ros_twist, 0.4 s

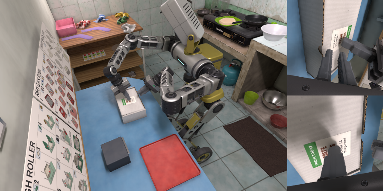R 467 -11 84, -30 25 -92, -95 -6 30, 0. L 391 0 104, 80 -18 -58, 56 -13 82, 12. Base. Camera 598 783 832, -20 -70 -68, -93 36 -9

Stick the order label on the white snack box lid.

right_twist: {linear: {x: -0.060, y: 0.002, z: -0.027}, angular: {x: 0.00, y: 0.00, z: 0.00}}
right_gripper: {position: 0.000}
left_twist: {linear: {x: -0.001, y: -0.001, z: 0.001}, angular: {x: 0.00, y: 0.00, z: 0.00}}
left_gripper: {position: 0.012}
cmd_vel: {linear: {x: 0.000, y: 0.000}, angular: {z: 0.000}}
